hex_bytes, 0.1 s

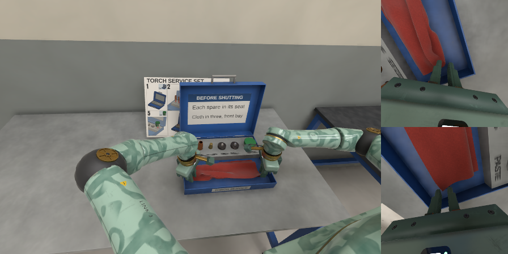R 344 649 422, 10 100 -1, 11 0 99, 16. L 41 654 393, 18 98 -1, -48 8 -87, 16. Base. Camera 688, 4 69 73, 100 -5 0

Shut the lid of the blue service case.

82085970E7C983B7E8DB07CB8427297F27E380CDB2800800800
